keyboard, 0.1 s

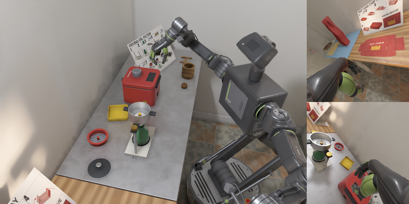R 32 705 1170, 1 100 1, -99 1 -15, 25, tips 15 27 124, 24 67 125, 6 67 125, -10 40 66, -21 39 59. L 189 820 264, 0 100 -1, 86 1 52, 34, tips 15 -22 125, 23 -71 125, 6 -72 125, -10 -40 66, -22 -40 59. Base. Camera 1049, 0 65 76, 100 0 0

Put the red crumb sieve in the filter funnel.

B 0 2 -1.9
